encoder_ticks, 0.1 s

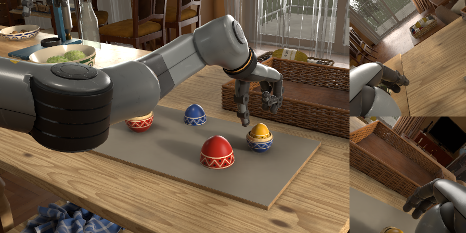R joints 18 77 -21 85 54 -50 38, 618 -584 96, 8 -4 -100, 92 -38 9, 58, tips 17 9 124, 27 84 125, 6 84 125, -13 40 67. L joints 97 36 -63 77 -114 87 -120, 603 -60 298, 0 0 -100, -100 0 0, 96, tips 17 13 122, 29 -106 123, 6 -107 125, -18 -107 121. Torso joints 593. Base. Camera -239 -844 490, 81 43 -41, 45 -89 -5
2257,2925,1807,3018,2661,1480,2478,58,17,9,124,27,84,125,6,84,125,-13,40,67,3151,2460,1335,2928,756,3039,681,96,17,13,122,29,-106,123,6,-107,125,-18,-107,121,593,0,0,2048

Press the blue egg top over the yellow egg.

2304,2885,1777,3041,2610,1435,2522,68,17,4,123,28,89,125,6,89,125,-13,40,66,3151,2460,1335,2928,757,3038,680,96,17,13,122,29,-106,123,6,-107,125,-18,-107,121,593,0,0,2048
